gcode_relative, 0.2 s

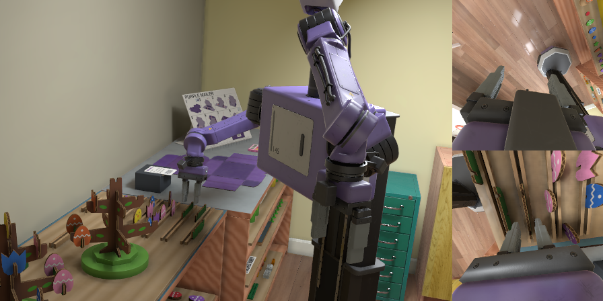R 184 -512 846, 11 13 -98, 75 -66 0, 32. L 333 484 1149, 0 0 -100, 0 -100 0, 94. Base. Camera 922 1194 1560, -44 -86 -27, -90 44 6

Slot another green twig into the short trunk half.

T1 G91 G1 X0.8 Y-0.4 Z-12.3
